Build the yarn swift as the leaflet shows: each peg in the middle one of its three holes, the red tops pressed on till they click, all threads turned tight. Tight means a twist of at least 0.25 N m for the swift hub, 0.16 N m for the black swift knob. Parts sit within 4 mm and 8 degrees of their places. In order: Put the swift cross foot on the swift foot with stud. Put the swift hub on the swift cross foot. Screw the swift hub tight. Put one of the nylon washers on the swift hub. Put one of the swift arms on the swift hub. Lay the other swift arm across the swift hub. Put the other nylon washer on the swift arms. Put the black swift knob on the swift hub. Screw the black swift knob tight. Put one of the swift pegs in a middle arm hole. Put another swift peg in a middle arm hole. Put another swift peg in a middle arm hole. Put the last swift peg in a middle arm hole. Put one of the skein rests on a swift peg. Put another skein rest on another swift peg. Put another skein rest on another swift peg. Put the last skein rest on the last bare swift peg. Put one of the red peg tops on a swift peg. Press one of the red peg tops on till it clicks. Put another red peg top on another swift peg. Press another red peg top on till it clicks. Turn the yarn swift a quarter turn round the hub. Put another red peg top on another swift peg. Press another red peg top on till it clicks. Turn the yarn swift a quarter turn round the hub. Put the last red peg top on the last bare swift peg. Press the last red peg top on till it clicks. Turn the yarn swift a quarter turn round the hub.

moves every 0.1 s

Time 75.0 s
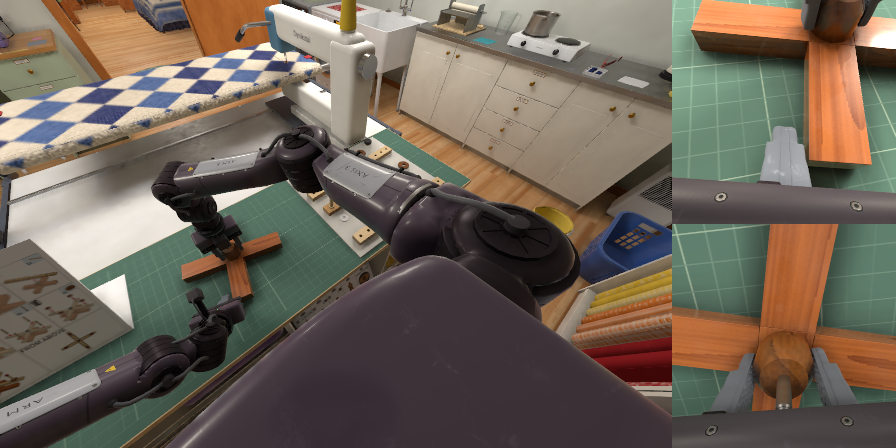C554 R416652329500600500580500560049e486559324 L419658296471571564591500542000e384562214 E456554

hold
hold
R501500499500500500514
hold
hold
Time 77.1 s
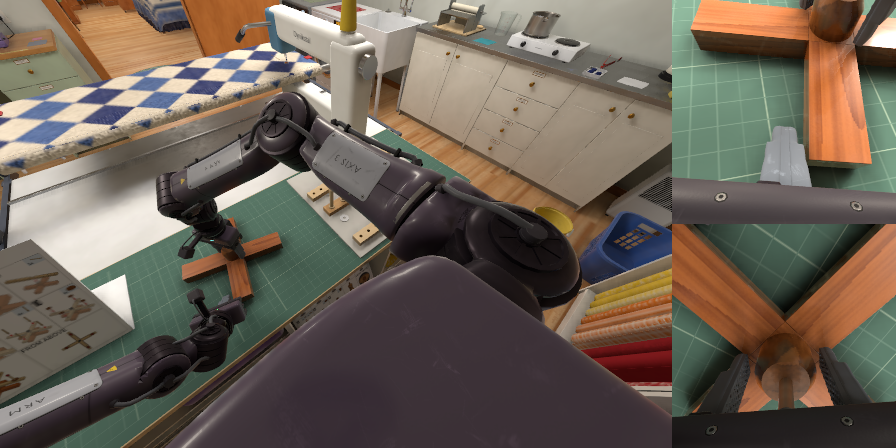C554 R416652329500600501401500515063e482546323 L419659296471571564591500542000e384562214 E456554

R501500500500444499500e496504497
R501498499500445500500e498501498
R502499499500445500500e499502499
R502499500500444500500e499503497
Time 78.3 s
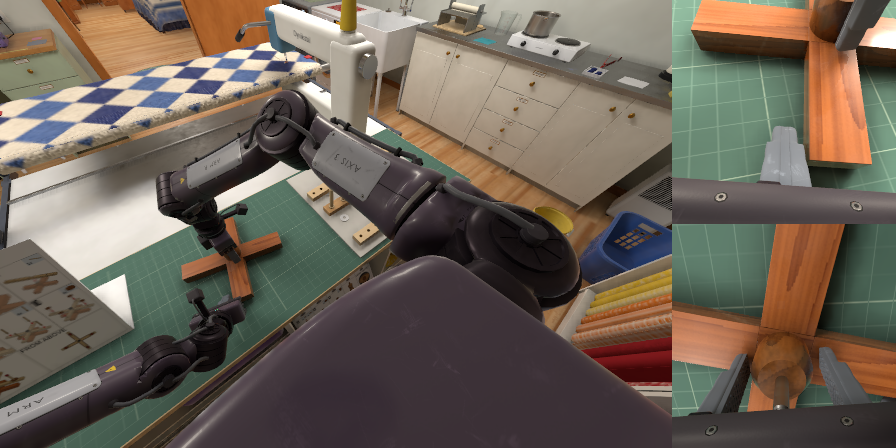C554 R416652329500600500573500432063e482545323 L419658296471571564591500542000e384562214 E456554

R502500500500468500500
hold
R501499499500499500500
R501499499
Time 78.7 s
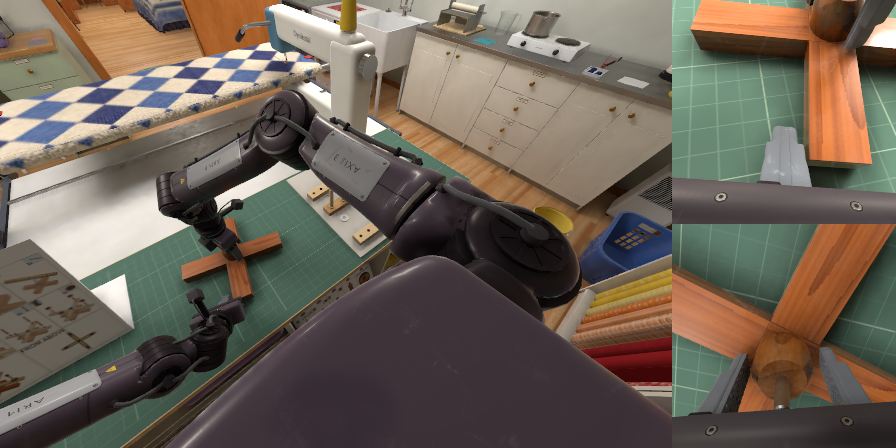C554 R416652329500600500584500446063e482545322 L419658296471571564591500542000e384562214 E456554

R502499499500500500460
R502499500500500500460
R501499500500500500460
hold
hold
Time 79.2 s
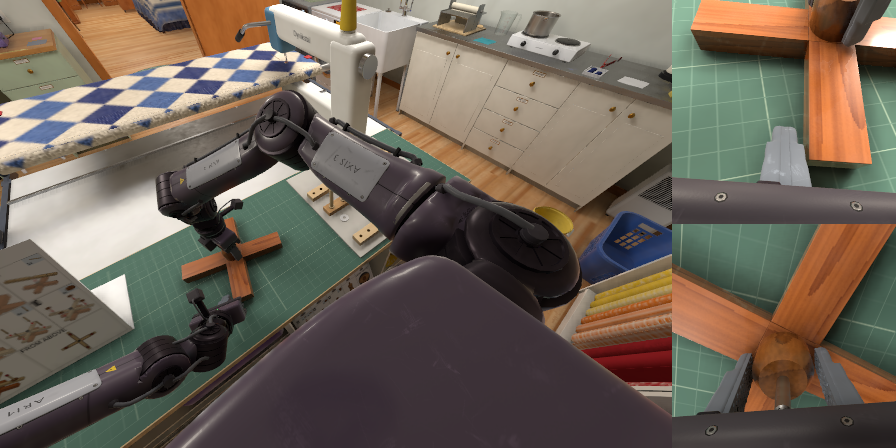C554 R416652329500600500584500446049e482545322 L419658296471571564591500542000e384562214 E456554

R502499499500500500460
R502499499500504500490
R502500499500523500490
R502500499500543500490
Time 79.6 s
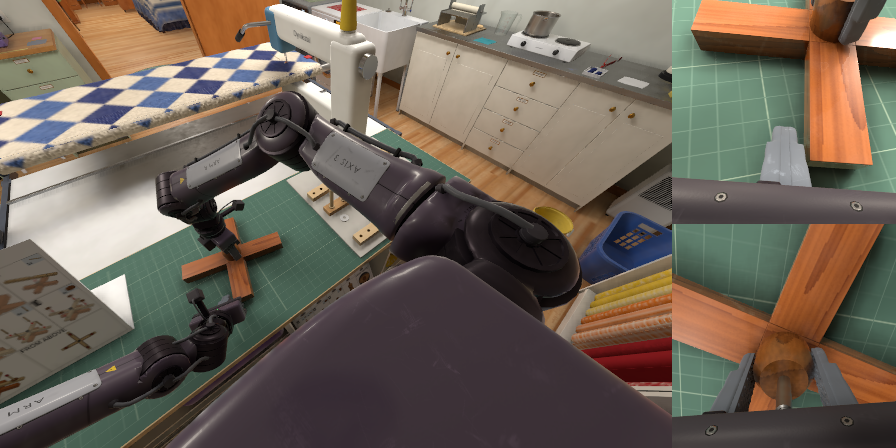C554 R416652329500600500576500434049e482546323 L419658296471571564591500542000e384562214 E456554

R502500499500552500500
R502500499500554501500
R502500499500555501500
R502500499500555500500
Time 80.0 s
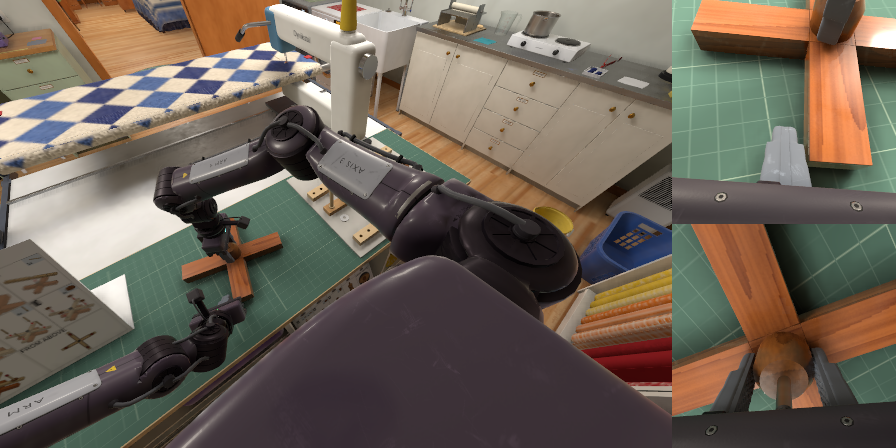C554 R416652329500600500505500400049e484552324 L419658296471571564591500542000e384562214 E456554

R502500499500554500500
R502500499501554500500
R501500499501554500500
R501500499500554500500e497506496
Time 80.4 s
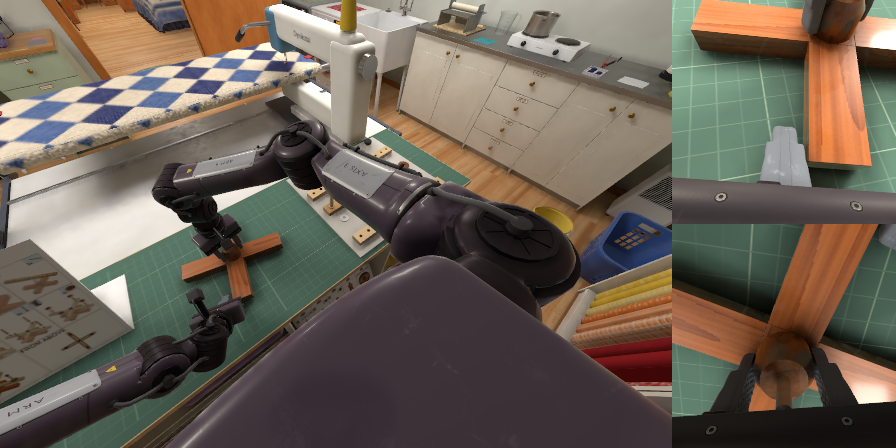C554 R416652329500600500423500436049e485558324 L419658296471571564591500542000e384562214 E456554

R501500499500554500500e496500496
R501500499501554500500e496500496
R501500499501554500500e496502496
R501500499500554500500e496502496
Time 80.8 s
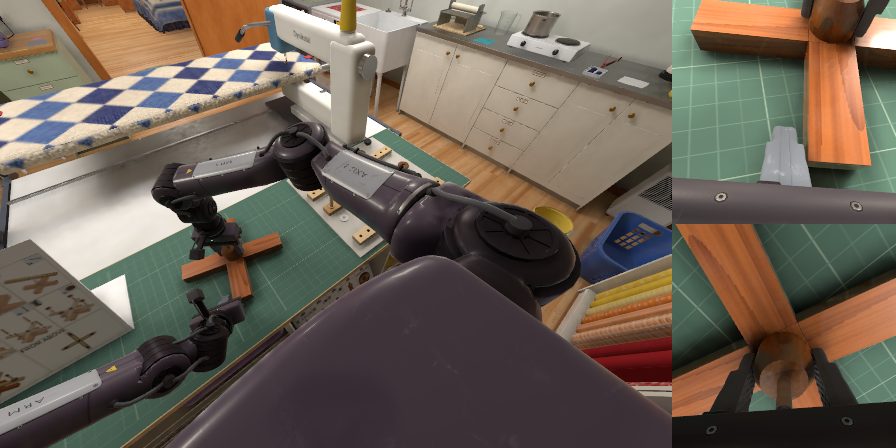C554 R416652330500600501400500503049e485558324 L419658296471571564591500542000e384562214 E456554

R501500499500554501500e496500498
R501500499500554501500
R501500499500555501500e497502498
R501500499501554501500e498498498
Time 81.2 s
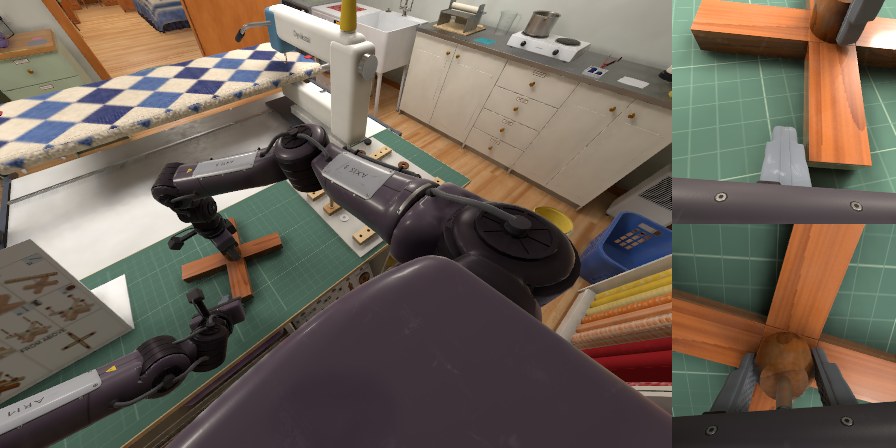C554 R416653329501600500435500576049e485558324 L419659296471571564591500542000e384562214 E456554

R501500499501554501500e496501498
R501500499501551501500e497502498
R501500499500533501500
hold
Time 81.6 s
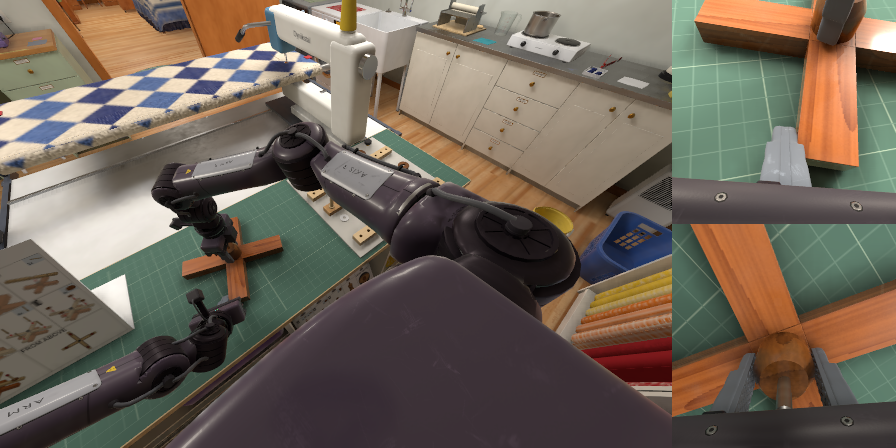C554 R416653330501600500496500600049e485558324 L419659296470571564591500542000e384562214 E456554

hold
hold
R500500499500501500523
hold
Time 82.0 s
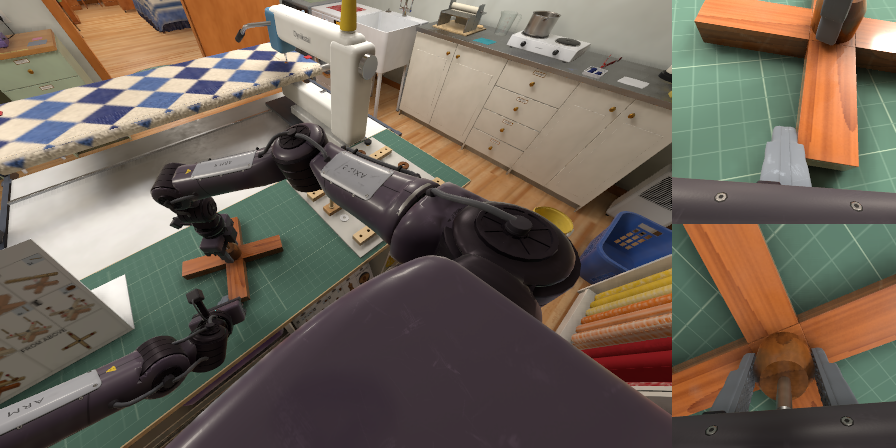C554 R416653330501600500497500600049e485558324 L419659296470571564591500542000e384562214 E456554

hold
hold
hold
hold
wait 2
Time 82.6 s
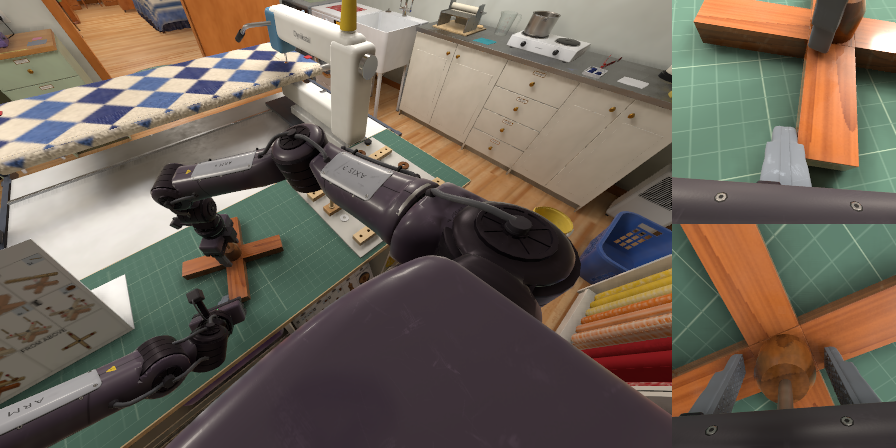C554 R416653329501600500498500600072e485558324 L419659296471571564591500542000e384562214 E456554

R502493500 L501495500
R502487500501500501497e501490503 L501490500
R504480500501499501500e502481505 L500484498
R508476502500496500500e503478506 L499479496499499500500
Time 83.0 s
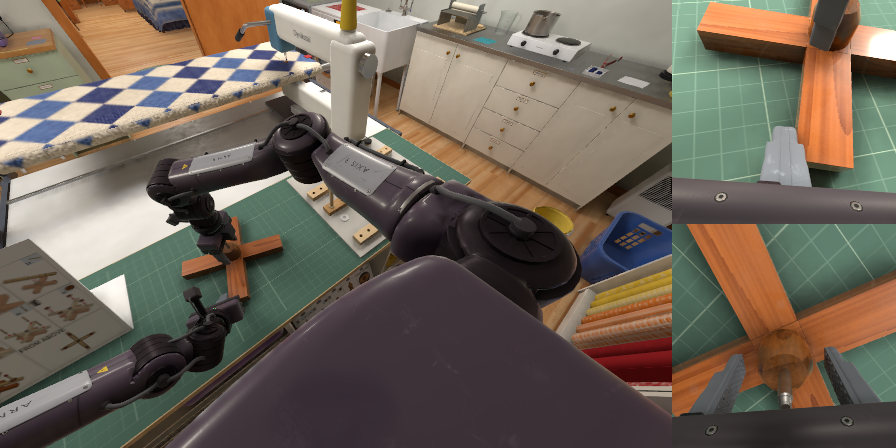C554 R416648329500600501497499600071e486553326 L419654296471571564591499542000e383560211 E456554

R518476507499491500492e513475512 L497475491497496499500
R528482511499486500489e521477516 L494474485494493497500e496508476
R537490515500481500500 L490473479492490496500e497512478
R544498518500478499496 L486474473491488495500e499508486
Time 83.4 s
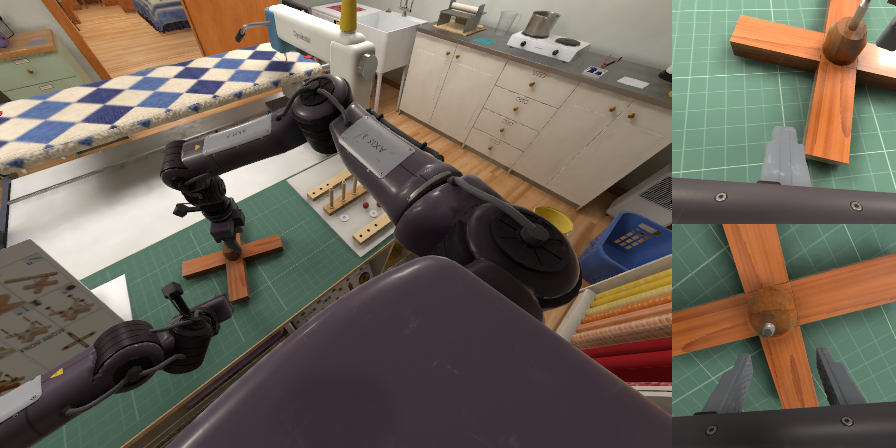C554 R427640334500600501477499597058e497543334 L416643290468577556586499550000e382562202 E456554

R547501520500476500500 L484472471490487494500e499496496
R550503521500474500500 L483472468489486493500e497482501
R551503521500473500500 L483471467489485492500e495467500
R551503521500473500500 L484471466489485492500e496455497
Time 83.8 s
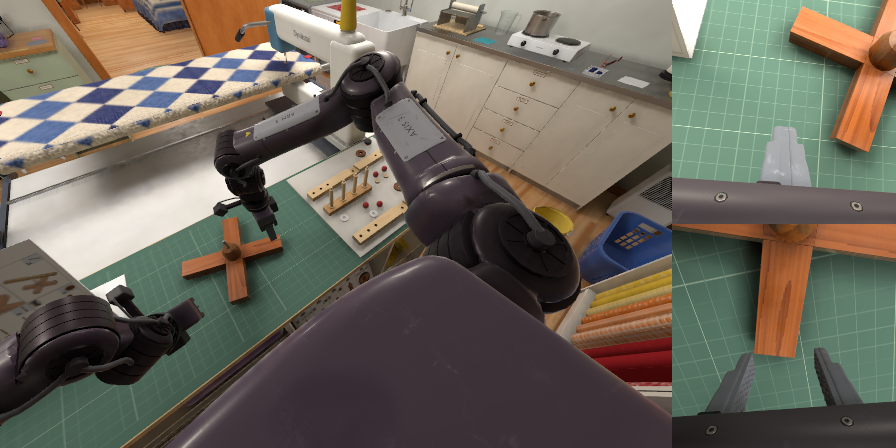C554 R448641344499600501442499581054e515539341 L409631276468587538575499566000e380554199 E456554

R550503521500473499500 L485471466490485491500e498451489
R550503521500473499500 L485470466490485490500e501453481
R550503521500473500500e543503503 L485470467491485489500e504458475
R550503521500473500500e545510501 L486471467492485489500e507463471
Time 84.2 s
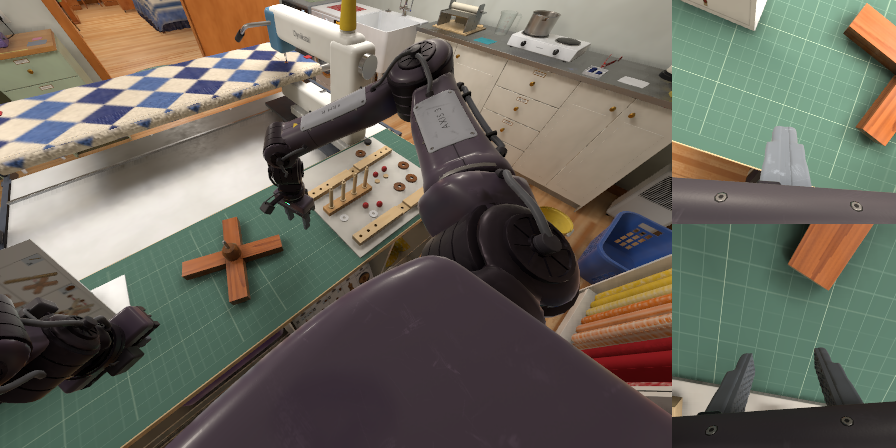C554 R470643354500600501414499551054e535537344 L402618262475595519558499581000e380535190 E456554

R550503521500473500500e543511498 L487471468492486489500e509467469
R550503521500473500500e542512495 L487470468493486488500e512472469
R548503520500473499500e537510493 L487471470494486488500e512478471
R545503518500474499500e532507492 L489474473495487488500e512482476
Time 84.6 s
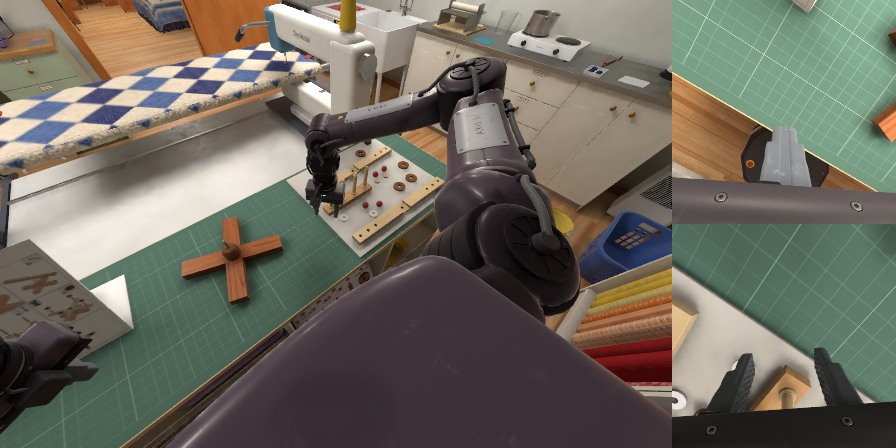C554 R491645363500600500401500512054e554542342 L395605249489599505539499592000e384523175 E456554

R537502515500478500500e526507492 L491480479496490490500e509487483
R530501512501483500500 L493484484497492493500e507490489
R519500508501490500500 L495490489e505493494
R511500504500495500500 L497494493499498499500e504493497
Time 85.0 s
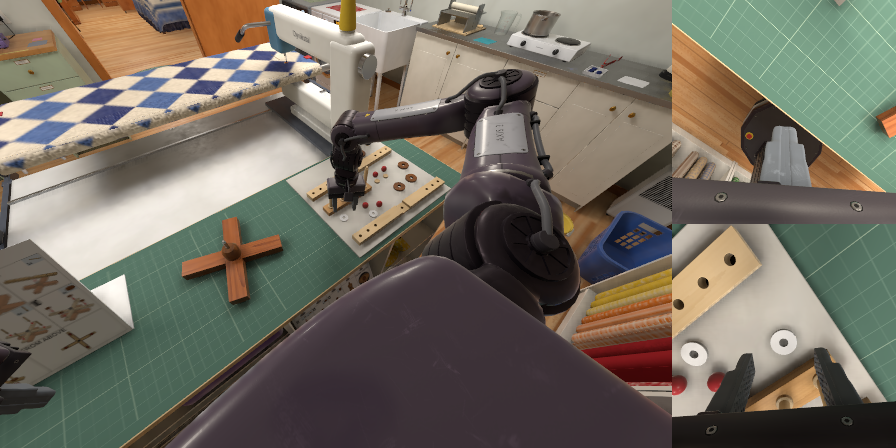C554 R504646369499600500401499486054e564544338 L392598242499600501528499596000e388519168 E456554

R505500502 L498497496
R501499500
hold
hold
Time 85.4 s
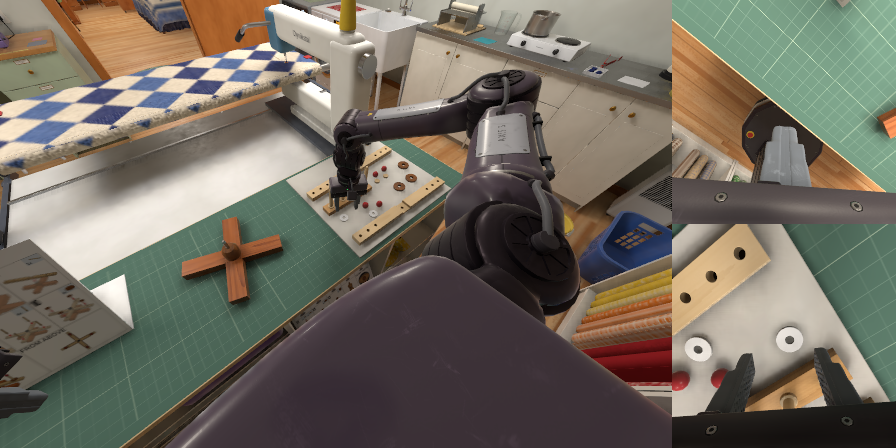C554 R506646370500600500401500485054e565544338 L392598241500600500527500596000e389518168 E456554

hold
hold
L500500498
R499499498 L499500497
hold
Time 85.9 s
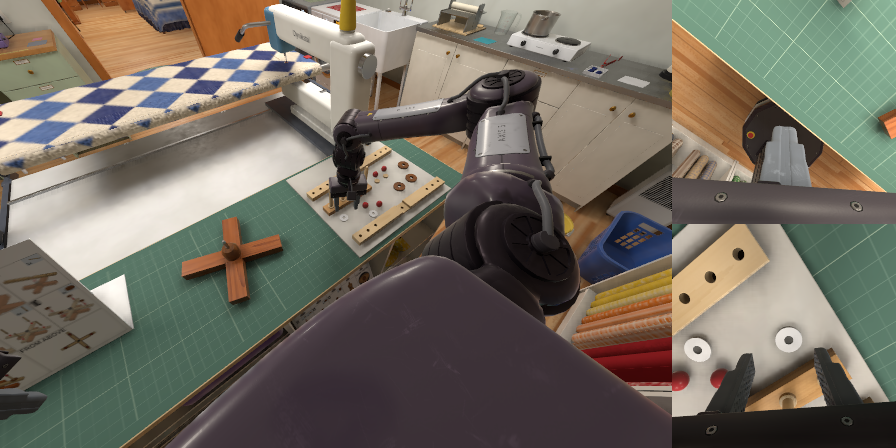C554 R505646370500600500401500485054e565544338 L392598241500600500527500596000e389518168 E456554

hold
hold
R500504499500500500496
R499511499500500500494
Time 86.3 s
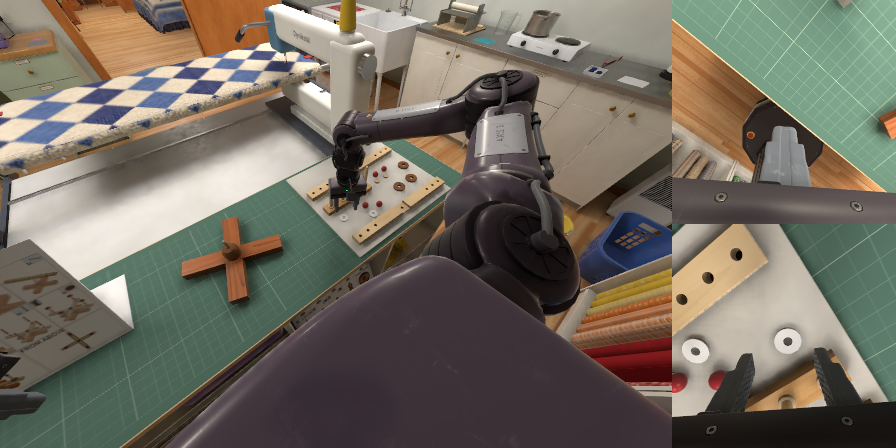C554 R505647370499600500401499485054e564544338 L391598241500600500527500596000e389518168 E456554

R498518499
R498523499501500500500
R498522499
R499518499
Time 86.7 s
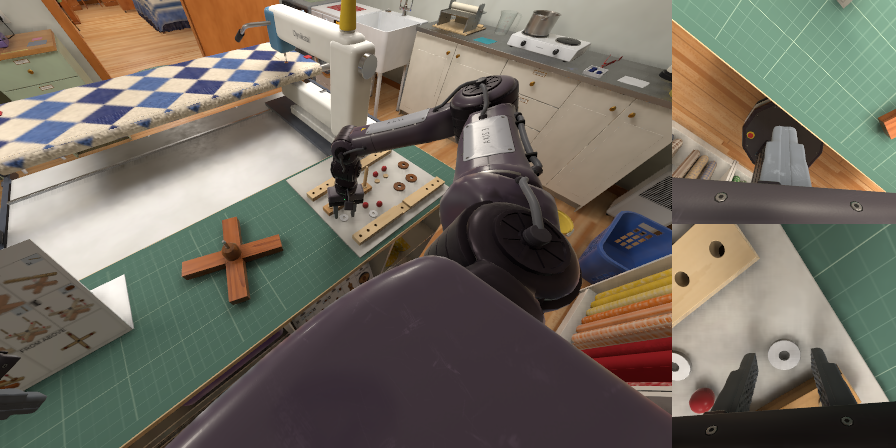C554 R504657370500600500401500485048e560547340 L392598241500600500527500596000e389518167 E456554

R500511499
R500505499
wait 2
R500499499500500500460
R500499499500500500460
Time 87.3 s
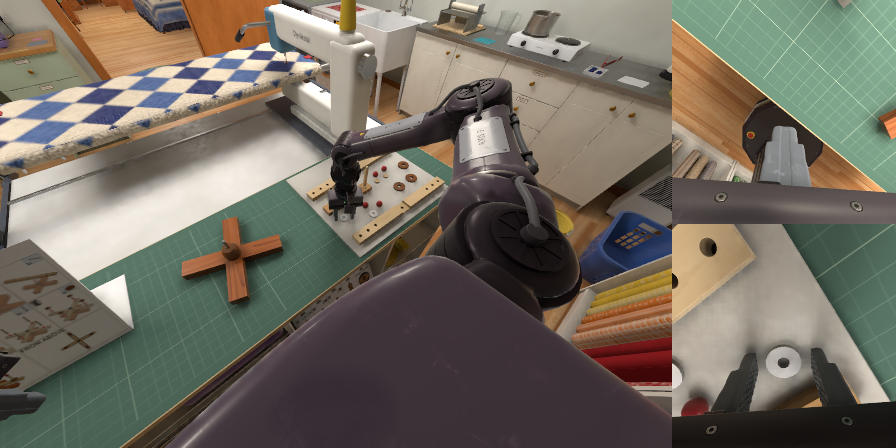C554 R504659370500600501401500485048e559548340 L392598241500600500527500596000e389518167 E456554

R501499499500500500460
hold
R500499499500500500468
hold
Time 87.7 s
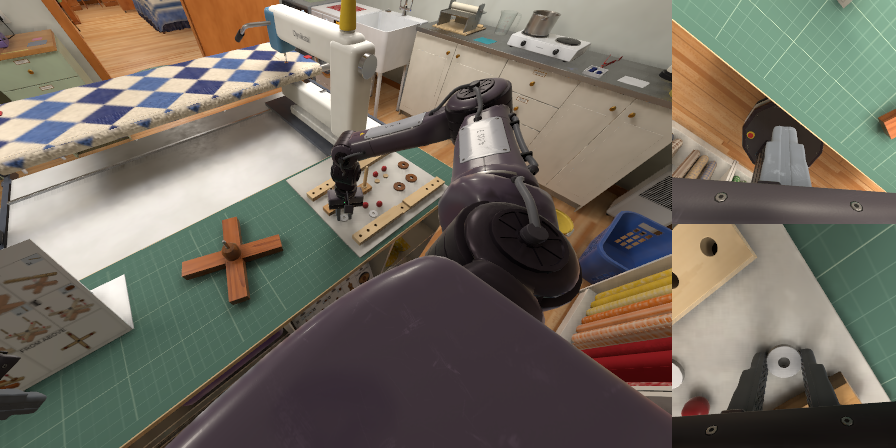C554 R504659370500600500401500485030e559548340 L392598241500600500527500596000e389518167 E456554

hold
hold
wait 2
R501495498
R501491499
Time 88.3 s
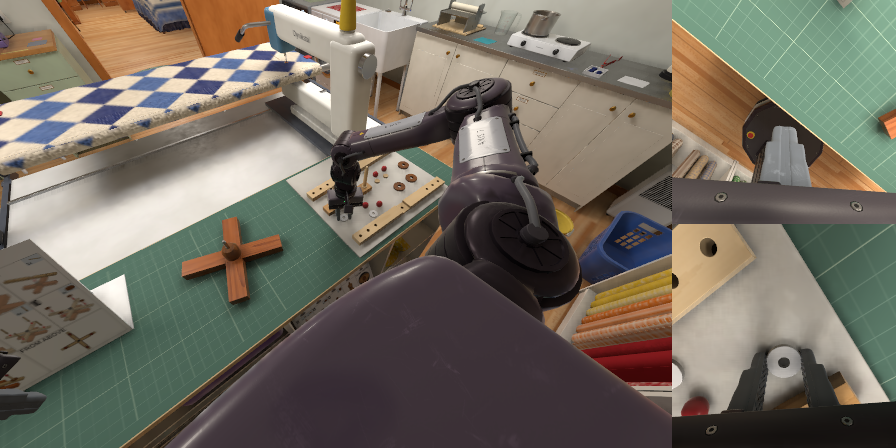C554 R504659369500600500401500485030e559548340 L392598241500600500527500596000e389518167 E456554

R500485499
R500479499
R498476498
R494475495
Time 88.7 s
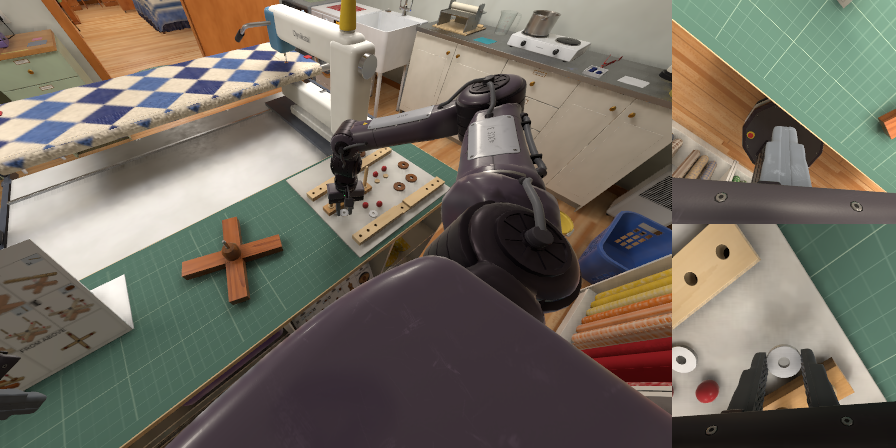C554 R503651369499600501401500485030e562545339 L392598241500600500527500596000e389518167 E456554

R484478489
R473482484e483491506
R460486478
R452488473
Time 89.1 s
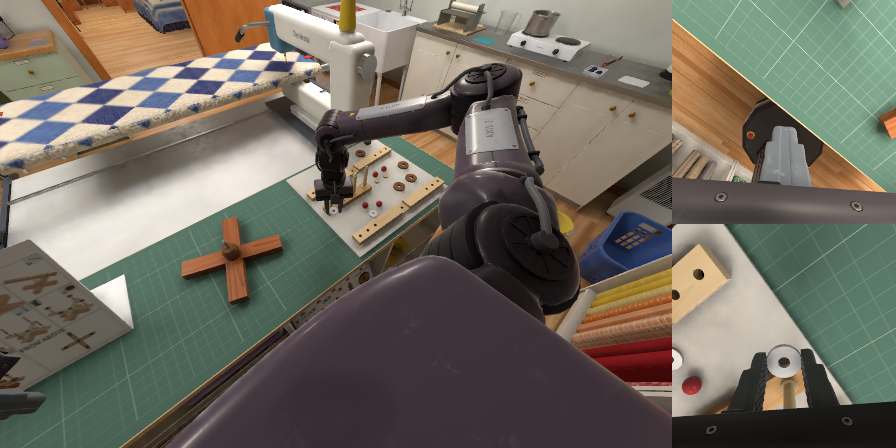C554 R492643363500600501401500485030e556542341 L391598241500600500527500596000e388518168 E456554

R449490469500499500500
R448491469
R448491469e450495504
R448490469
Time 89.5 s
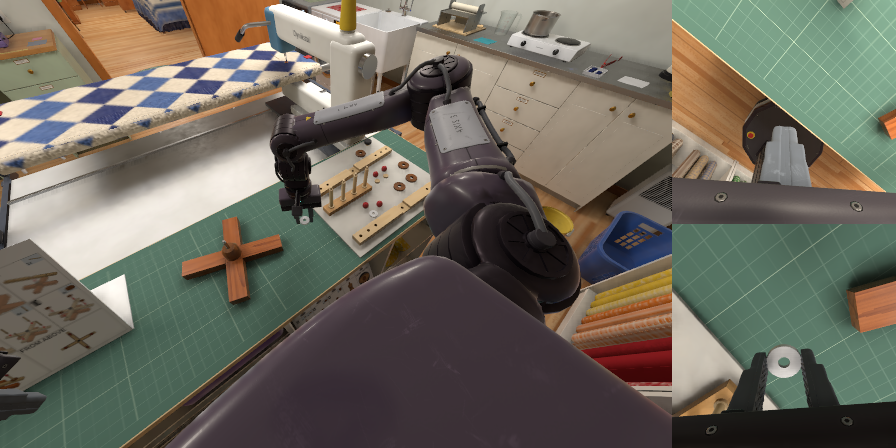C554 R469639350500600501401500484030e537540344 L392598241500600500527500596000e389518167 E456554

R448490470500499500500
R448490470
R448491470e445495488
R449491470e446489483
